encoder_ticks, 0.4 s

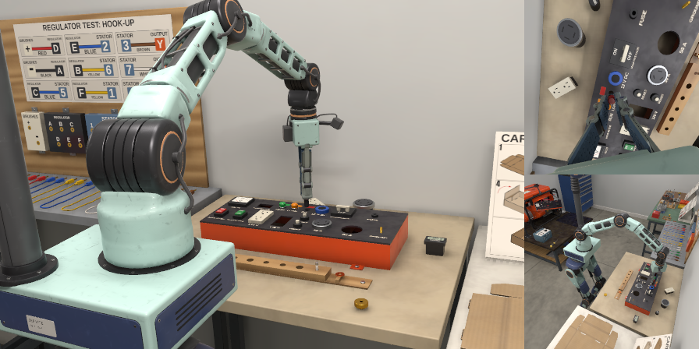R joints -9 57 -17 64 17 61 51, 668 4 120, 0 1 -100, -87 -50 0, 15. Torso joints 417. Base. Camera -578 -494 560, 86 43 -28, 43 -90 -6
1944,2699,1851,2774,2241,2746,2630,15,417,0,0,2048

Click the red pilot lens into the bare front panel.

1946,2707,1853,2770,2242,2742,2629,7,417,0,0,2048
